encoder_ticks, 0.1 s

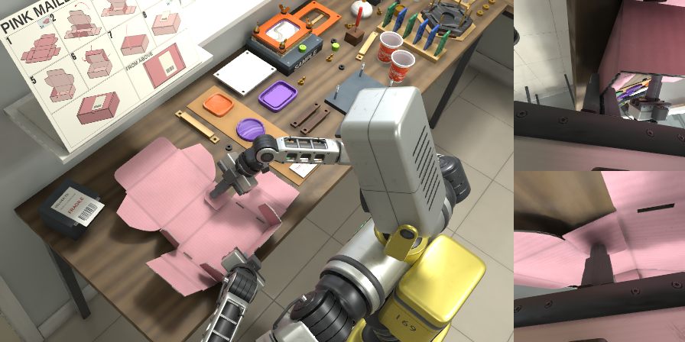R joints 47 22 -57 84 58 -58 140, 532 1 36, 32 55 -77, -95 16 -28, 0. L joints 28 62 -68 135 30 -41 160, 331 94 42, 42 -58 -69, 87 4 49, 3. Torso joints 369. Base. Camera -56 622 1303, 35 -48 -80, -74 -67 8
2580,2299,1396,3008,2708,1390,3640,0,2363,2757,1278,3584,2393,1587,3872,3,369,0,0,2048

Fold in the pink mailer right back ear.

2575,2340,1417,3057,2758,1360,3633,0,2365,2756,1276,3585,2397,1585,3868,0,369,0,0,2048
